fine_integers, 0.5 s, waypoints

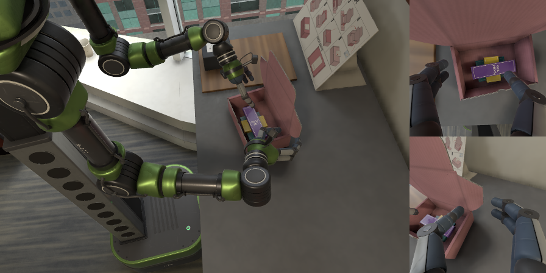R 554 -179 973, 79 45 -41, 49 -87 -1, 49, tips 0 -34 145, 12 32 147, -12 32 147. L 513 53 934, 41 -14 -90, -19 -98 6, 101, tips 0 58 146, 12 -60 147, -12 -61 147. Base. Camera 305 -640 1789, 2 55 -84, 97 -21 -11
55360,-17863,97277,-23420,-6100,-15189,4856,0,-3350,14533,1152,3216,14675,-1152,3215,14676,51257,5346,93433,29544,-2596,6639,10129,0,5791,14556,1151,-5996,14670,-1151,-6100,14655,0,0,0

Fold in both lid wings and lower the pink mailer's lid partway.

55370,-17857,97280,-23431,-6101,-15186,4945,0,-3390,14610,1152,3284,14674,-1151,3284,14676,52648,12488,95634,26569,-4725,11579,5897,0,3529,14563,1152,-3754,14673,-1151,-3813,14655,-12,3,0
